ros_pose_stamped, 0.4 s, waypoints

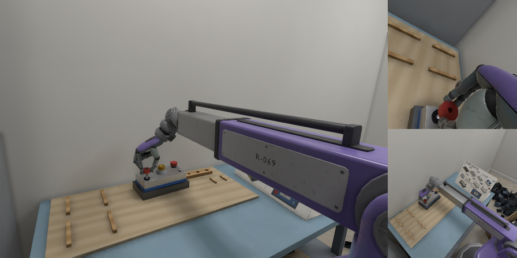R 734 264 126, 0 0 -100, 17 99 0, 23, tips 15 27 122, 24 63 123, 6 65 123, -8 29 65, -17 31 56. Base. Camera -63 308 473, 94 -27 -23, -27 -96 4
pose: {position: {x: 0.7339, y: 0.2639, z: 0.1261}, orientation: {x: -0.083, y: -0.997, z: 0.000, w: 0.000}}
gripper: {position: 0.0225}
thumb: {thumb_x: 0.0152, thumb_y: 0.0267, thumb_z: 0.1217}
index: {index_x: 0.0241, index_y: 0.0634, index_z: 0.1230}
middle: {middle_x: 0.0057, middle_y: 0.0650, middle_z: 0.1226}
ring: {ring_x: -0.0077, ring_y: 0.0287, ring_z: 0.0646}
little: {little_x: -0.0166, little_y: 0.0313, little_z: 0.0564}
base: {forward: 0.0000, left: 0.0000, turn_left: 0.000}

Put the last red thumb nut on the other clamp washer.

pose: {position: {x: 0.7341, y: 0.2636, z: 0.1161}, orientation: {x: -0.083, y: -0.997, z: 0.001, w: 0.001}}
gripper: {position: 0.0077}
thumb: {thumb_x: 0.0180, thumb_y: 0.0477, thumb_z: 0.1147}
index: {index_x: 0.0224, index_y: 0.0512, index_z: 0.1200}
middle: {middle_x: 0.0055, middle_y: 0.0552, middle_z: 0.1187}
ring: {ring_x: -0.0080, ring_y: 0.0291, ring_z: 0.0636}
little: {little_x: -0.0161, little_y: 0.0313, little_z: 0.0570}
